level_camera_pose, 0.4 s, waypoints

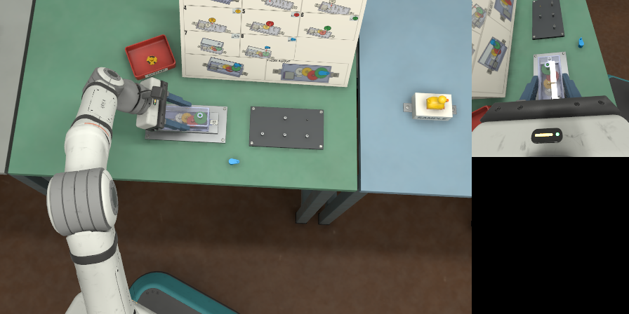R -116 1235 431, 71 71 -3, -5 0 -100, 48. Camera 1291, 1 97 26, 100 -1 0
R471809358571571497495500400048

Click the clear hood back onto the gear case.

R471811358571571497495500400038
